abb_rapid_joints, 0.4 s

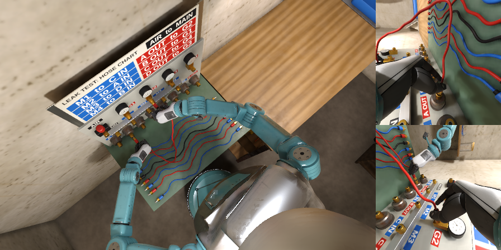R joints 53 13 -42 101 39 -70 -48, 560 0 1131, 70 -2 -71, 3 100 0, 11, tips 15 29 124, 15 65 125, 7 43 74. L joints 48 46 -69 93 68 -24 -68, 543 166 934, 69 0 -73, 1 100 0, 2, tips 15 -35 125, 16 -61 125, 7 -43 74. Torso joints 411. Base. Camera 236 106 2104, 19 -16 -97, -64 -77 0
T_ROB_R: MoveAbsJ [53.4,13.0,-42.3,100.5,39.5,-70.5,-48.4], vmax, fine, tool0;
T_ROB_R: g_MoveTo 10.8;
T_ROB_R: Set_thumb [15.3,28.6,124.0];
T_ROB_R: Set_index [14.9,65.4,125.0];
T_ROB_R: Set_middle [6.6,43.4,74.4];
T_ROB_L: MoveAbsJ [48.2,46.4,-68.9,92.8,67.6,-24.2,-67.6], vmax, fine, tool0;
T_ROB_L: g_MoveTo 1.6;
T_ROB_L: Set_thumb [15.3,-35.5,124.8];
T_ROB_L: Set_index [15.6,-60.9,125.4];
T_ROB_L: Set_middle [6.5,-43.3,73.8];
Set_torso [410.6];
Set_base [0.0,0.0,0.0];

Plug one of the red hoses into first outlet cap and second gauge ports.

T_ROB_R: g_MoveTo 10.9;
T_ROB_R: Set_thumb [15.3,28.7,124.0];
T_ROB_R: Set_index [14.6,65.7,124.8];
T_ROB_R: Set_middle [6.5,43.5,74.7];
T_ROB_L: MoveAbsJ [48.5,46.2,-68.9,92.5,67.9,-24.3,-67.9], vmax, fine, tool0;
T_ROB_L: g_MoveTo 0.0;
T_ROB_L: Set_thumb [15.3,-35.5,123.8];
T_ROB_L: Set_index [16.6,-54.2,125.5];
T_ROB_L: Set_middle [6.5,-43.3,74.0];
Set_base [0.2,0.0,0.0];
